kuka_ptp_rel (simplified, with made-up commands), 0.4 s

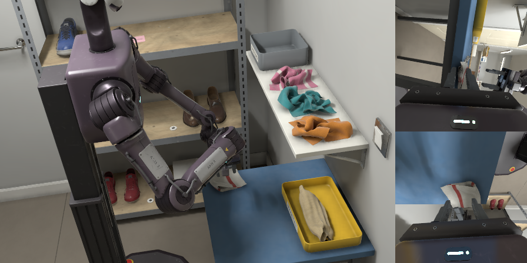R joints 26 23 -49 97 -74 -45 35, 401 3 95, 9 34 -94, -100 0 -10, 50. L joints 21 33 -55 48 -43 53 -92, 433 128 3, 25 -95 -20, 6 -19 98, 23. Torso joints 857. Base. Camera 240 -1318 1207, 4 82 -57, 99 -12 -9

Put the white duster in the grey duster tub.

L: PTP_REL {A1 -0.44, A2 0.34, A3 0.64, A4 1.08, A5 0.05, A6 -0.78, A7 0.11}
L: GRIP(17.1)
